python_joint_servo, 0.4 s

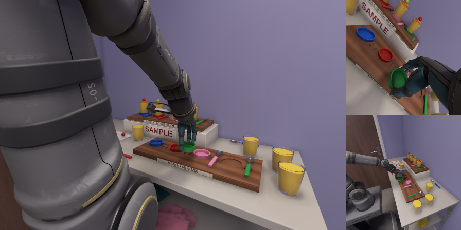R joints -13 -21 -3 137 -13 28 18, 394 59 84, 0 1 -100, 100 3 0, 53, tips 13 7 105, 20 72 106, 6 72 106. Torso joints 440. Base. Camera -40 -154 283, 83 51 -21, 52 -85 0
arm.servo_j([-0.233, -0.365, -0.047, 2.388, -0.223, 0.492, 0.321])
arm.gripper.move(0.053)
arm.move_thumb(0.013, 0.007, 0.105)
arm.move_index(0.020, 0.072, 0.106)
arm.move_middle(0.006, 0.072, 0.106)
torso.move(0.440)
base.move(0.000, 0.000, 0.000)

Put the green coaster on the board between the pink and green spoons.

arm.servo_j([-0.094, -0.149, -0.194, 2.246, -0.239, 0.409, 0.300])
arm.gripper.move(0.038)
arm.move_thumb(0.014, 0.015, 0.105)
arm.move_index(0.020, 0.068, 0.106)
arm.move_middle(0.006, 0.067, 0.105)
